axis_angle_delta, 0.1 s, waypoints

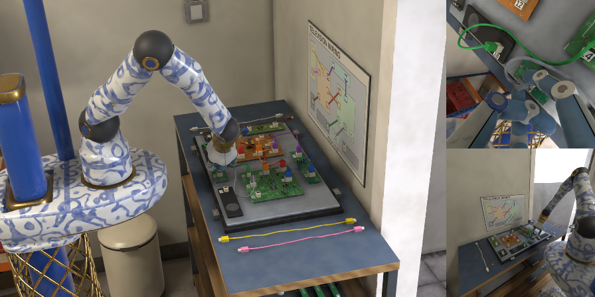R 395 43 79, 0 62 -78, 0 -78 -62, 21, tips 0 29 103, 13 4 150, -12 4 149. Base. Camera 106 -1583 1053, 16 86 -49, 97 -22 -6

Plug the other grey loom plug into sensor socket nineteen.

position: -0.1 0.0 -0.2; rotation: -0.68 -0.46 -0.57 0.1; gripper: 0.7; index: -1.4 -0.2 -0.6; middle: 1.3 -0.2 -0.6
base: 0.0 0.0 0.0
